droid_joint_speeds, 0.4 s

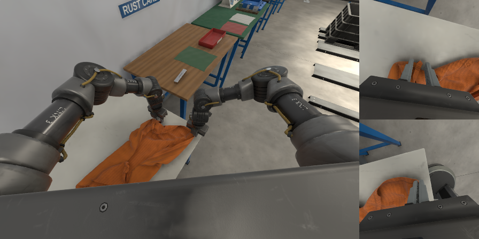R joints 74 17 -112 98 -66 -18 29, 435 -130 42, 0 -1 -100, -63 -78 0, 3. L joints 81 0 -127 63 -52 7 -60, 564 85 36, 0 0 -100, -63 -78 0, 29. Torso joints 851. Base. Head -5 58. Camera 119 -6 732, 53 -5 -85, -9 -100 0

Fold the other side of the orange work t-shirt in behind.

[0.00, 0.00, 0.00, 0.00, 0.00, 0.00, 0.00, 0.96, -0.08, -0.03, -0.03, -0.11, 0.05, 0.01, -0.05, 0.74, 0.000, 0.000, 0.000, 0.000, 0.00, 0.00]
